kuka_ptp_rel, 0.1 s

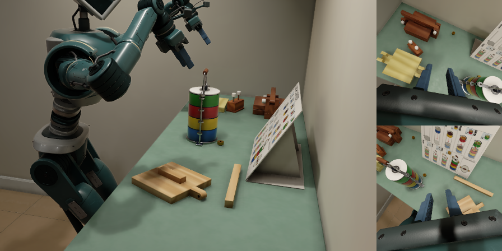R joints 99 60 -55 126 -83 93 39, 396 -185 357, 52 30 -80, 50 -87 0, 29. L joints 102 74 -65 108 -96 93 32, 475 380 358, 60 0 -80, 0 -100 0, 32. Torso joints 390. Base. Camera 415 -1466 590, 0 95 -32, 100 2 4

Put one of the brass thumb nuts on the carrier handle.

R: PTP_REL {A1 -0.05, A2 0.12, A3 0.04, A4 0.02, A5 0.04, A6 -0.05, A7 -0.08}
L: PTP_REL {A1 0.04, A2 -0.07, A3 0.01, A4 0.04, A5 -0.02, A6 0.07, A7 0.08}
SET_base({forward 10.0, left 15.1, turn_left -1.10})
